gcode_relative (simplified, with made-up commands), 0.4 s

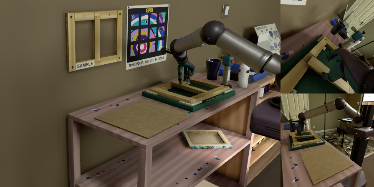R 680 -261 74, 0 -1 -100, 3 -100 1, 43, tips 15 17 124, 24 75 125, 6 76 125, -10 40 62, -22 39 56. Base. Camera -258 1336 584, 58 -75 -31, -78 -62 3

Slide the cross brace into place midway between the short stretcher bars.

G91 G1 X33.2 Y-15.1 Z-0.5 A-2.0 B-0.6 C17.9 S43.2
M100 (ring) 0.2 0.2 2.6
M100 (little) 0.9 -0.1 2.2
